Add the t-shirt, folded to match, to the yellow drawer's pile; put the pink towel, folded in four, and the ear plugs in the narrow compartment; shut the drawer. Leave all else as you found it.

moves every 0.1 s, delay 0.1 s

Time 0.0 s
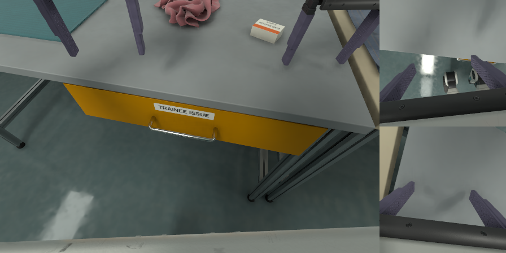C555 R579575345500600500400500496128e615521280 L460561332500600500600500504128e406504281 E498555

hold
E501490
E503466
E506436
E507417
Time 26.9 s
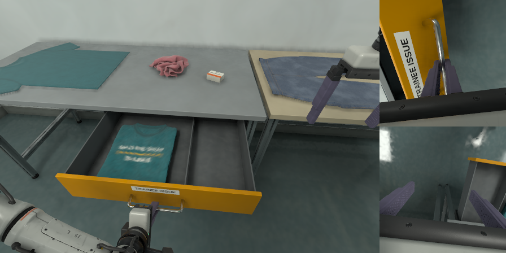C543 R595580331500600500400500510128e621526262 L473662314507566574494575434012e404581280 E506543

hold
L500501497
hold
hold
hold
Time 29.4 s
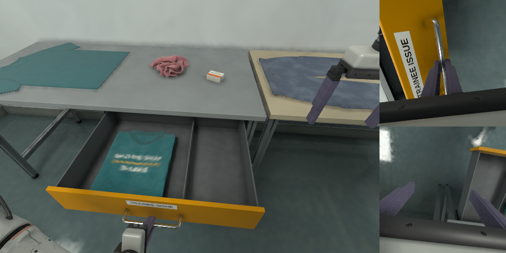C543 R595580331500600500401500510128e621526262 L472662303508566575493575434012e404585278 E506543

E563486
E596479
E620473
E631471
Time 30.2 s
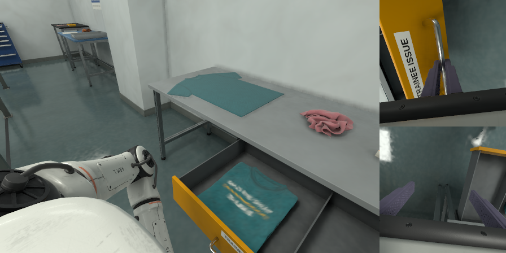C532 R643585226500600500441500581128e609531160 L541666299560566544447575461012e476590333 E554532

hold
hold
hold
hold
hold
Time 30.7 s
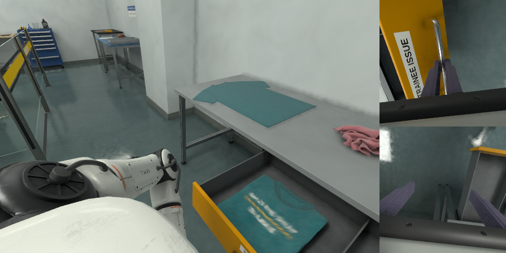C532 R643585218500600500446500584128e606531154 L545667297563566541445575464012e482590334 E557532

hold
E509497
E532492
E560485
E579480
E577480
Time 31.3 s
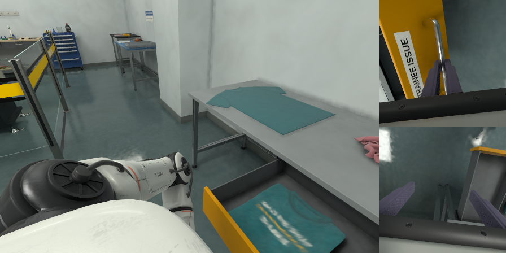C529 R641586196500600500459500591128e594532139 L556668289568566531440575473012e499591336 E566529

E553486
hold
hold
hold
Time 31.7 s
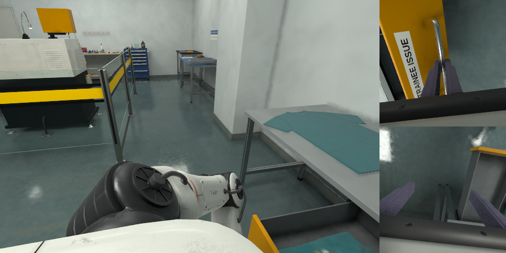C526 R631588166500600500481500598128e572534121 L569669276574566514435575487012e524593334 E579526

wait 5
L498501500
L497501500500500502520
L496499500
L494497500499501504500
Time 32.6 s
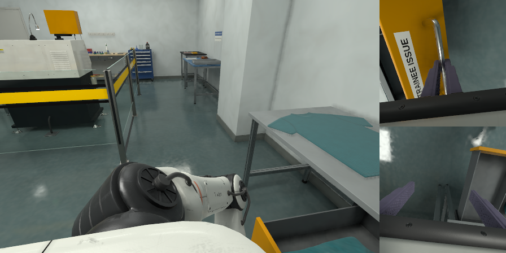C526 R631588165500600500482500598128e572534121 L569669275573567514434574487012e525592334 E580526

R500500500500501500500 L492493501499501505500
R500500500500502500500 L493491501499500506500
R500500500500504500500 L492488502499500508500
R500500500500506500491 L492484504498500510500
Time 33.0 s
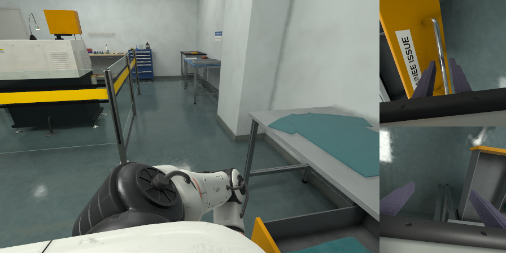C526 R631588165500600500484500599128e572534121 L565666276567573512428568487032e524588338 E580526

R500500500500509500500 L493481506498500512500e502475514
R500500500500512500484 L494479507498500513503e503471515
R500500500500515500500 L496477508498500514500
R500500500500516500478 L496476509498500515500
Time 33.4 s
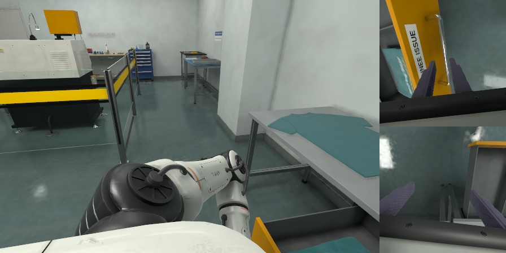C526 R631588165500600500499500600128e572534121 L562658278553585510417553485032e525576344 E580526

R500500500500516500500 L496475509497500514500
R500500500500516500486 L497475509497499514500
R499500501500516500500 L499475509498500513500
R499501502500516500492 L501475510498500511500
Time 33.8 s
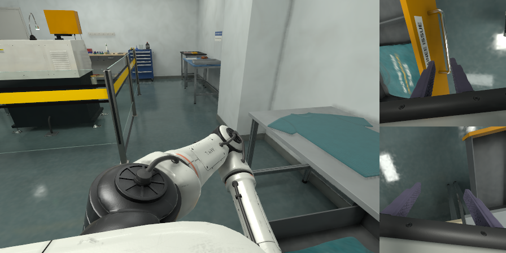C526 R631588165500600500524500597099e572534121 L561646282534594506408534483035e522563350 E580526

R499502502500516500500 L504476511499500509500
R499502503500516500493 L507476512499500508503
R498502504500516500500 L509476512499500506500
R497502504500516500493 L510477513499499505500
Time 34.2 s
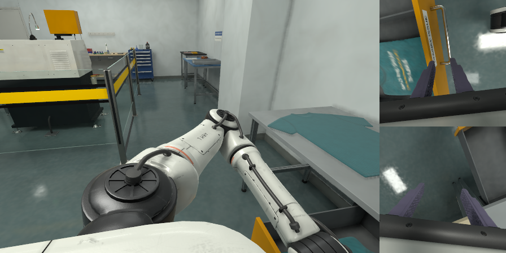C526 R630589167500600500547500588084e572534121 L563635287521598504404522483035e519555353 E580526

R497502504500516500500 L511477513500499504500
R498503504500516500493 L512476513500500504500
R498503505500516500500 L512476513499500504500
R498502505500516500493e500497501 L512477512499500504500e499486500
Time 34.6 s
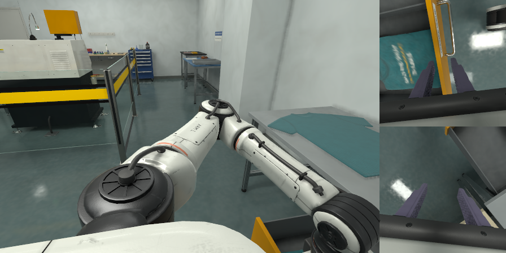C526 R629590168500600500568500574070e572534121 L568625293515599503403515482038e517550354 E580526

R498502504501516500500e499496500 L512477513500500504500
R498502504501517500492 L512476513500500504500
R498502504500517500500 L512476512500500504500
R498502505500516500493 L512476513500500504500
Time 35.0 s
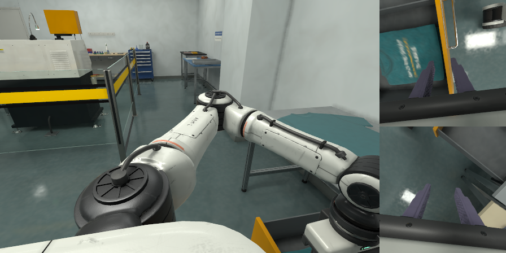C526 R628591170500600500584500554055e572533121 L573614298509600501402509482038e518545353 E580526

R498503504500515500500 L512477513499500504500
R497503504500515500493 L512477512499500504503
R498502504500515500500 L511479511500500503500
R498502504500513500500 L509481510500500503500
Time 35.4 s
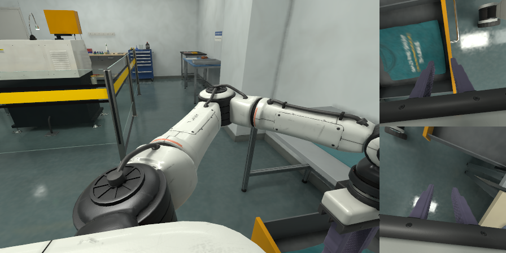C526 R627592172500600500595500532041e572533122 L578604304502600500402502482038e520541352 E580526

R499501503500509500500 L507486508
R499501502500506500500 L505490505500500501500
R499500501500504500500 L503494503500500501500
L502498502
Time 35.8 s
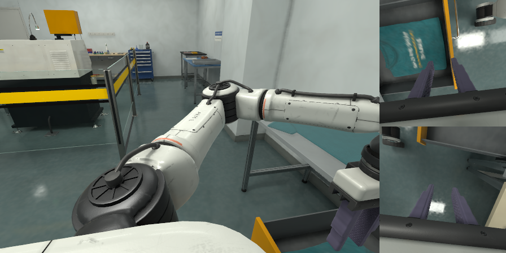C526 R626592173500600500598500520041e572533122 L581598307500600500402500482041e521540351 E580526

R500500500 L501500501
hold
hold
B500500502
B500500506
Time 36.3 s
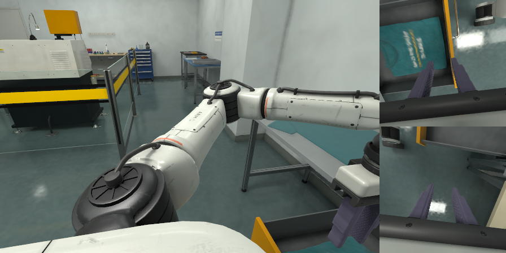C526 R626592173500600500598500519041e572533122 L581598307499600500402499482041e521540351 E580526

B501500513
B501500520
R501500501 B501500527
B502500534
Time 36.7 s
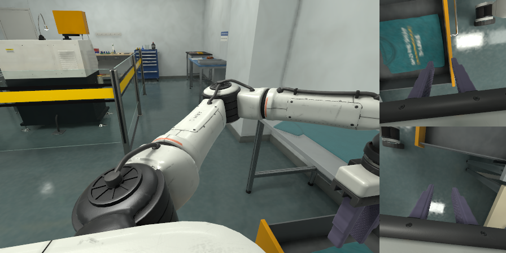C526 R626592173500600500598500519041e574533123 L581598307499600500402499482041e520540352 E580526

L499500501 B503500540
B503500546
R500500501 B503500551
B503500557
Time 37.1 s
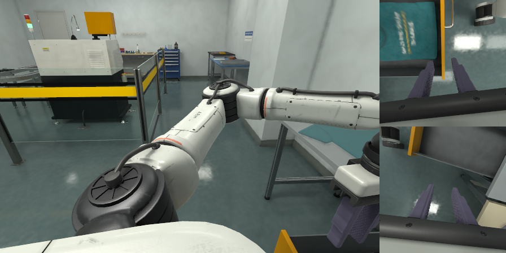C526 R627592173500600500598500519041e575533124 L581598307499600500402499482041e518540352 E580526

L500500500500499500500 B503500562
B504501566
B504501570
R500500501 B504500574
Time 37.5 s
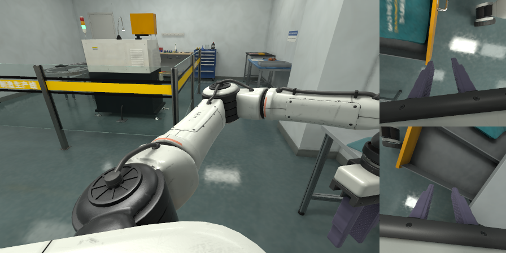C526 R627592174500600500598500519041e576533125 L581598307499600500402499481041e518540352 E580526

B504500577
R500500500 L499500500 B505500579
B505500581
B505500582
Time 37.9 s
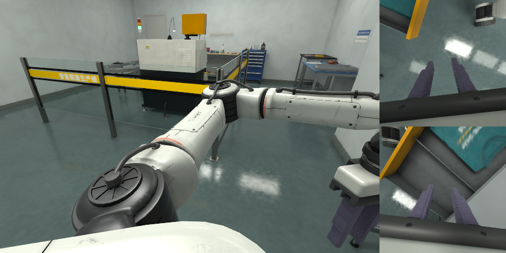C526 R627592174500600500598500519041e576533125 L581598307499600500402499481041e517540352 E580526

B505501583
B505501583
B504500583
B504500582
